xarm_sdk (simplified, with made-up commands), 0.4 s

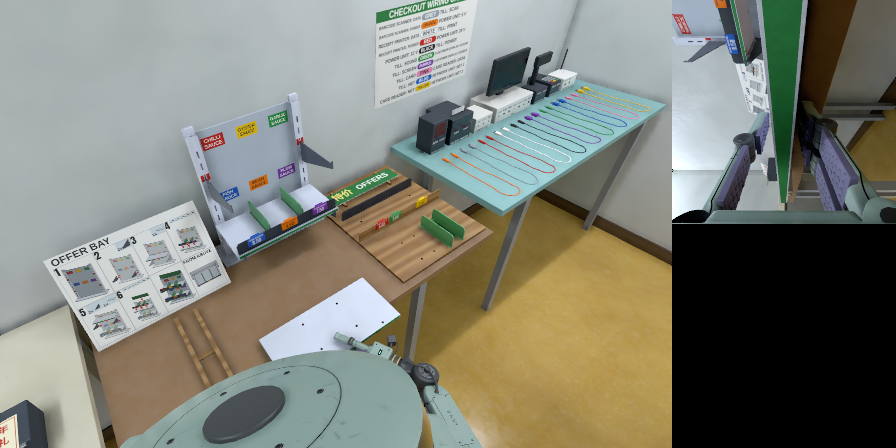R 630 -69 15, 53 85 0, 0 0 -100, 33. Base. Camera 47 -69 983, 75 -1 -66, -5 -100 -5
arm.set_servo_cartesian([630.2, -68.8, 15.4, -90.1, 0.2, -32.2])
arm.set_gripper_position(230)
base.move(0.0, 0.0, 0.0)

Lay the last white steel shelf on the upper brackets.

arm.set_servo_cartesian([630.7, -69.4, 15.4, -90.1, 0.2, -32.3])
arm.set_gripper_position(3)
base.move(0.2, -0.1, 0.0)
